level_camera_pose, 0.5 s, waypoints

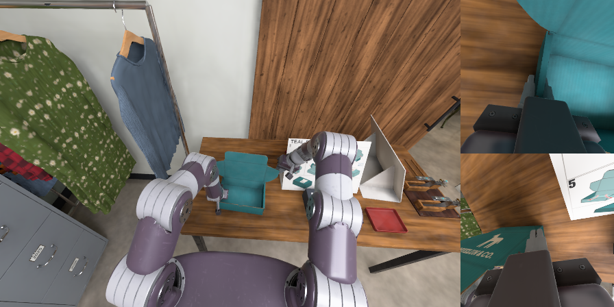R 242 748 550, -34 91 22, 92 37 -14, 1. L -51 881 499, 8 86 50, 99 0 -16, 14. Base. Camera 905, 0 74 67, 100 0 0
R560687387466591522592537486001 L487720375508586550599500484014 B500500500

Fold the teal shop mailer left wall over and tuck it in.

R560687388466591522592537486006 L487723375508585551599500484042
